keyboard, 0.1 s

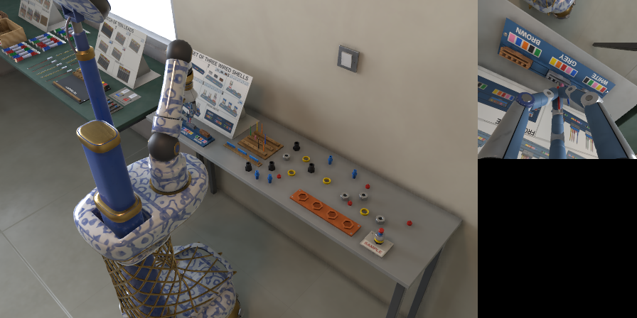R -280 1232 1738, 0 100 0, -71 0 70, 0, tips 0 -6 146, 7 4 146, -7 4 146. Base. Camera 2099, -3 66 75, 100 4 0

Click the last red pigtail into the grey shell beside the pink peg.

> j1
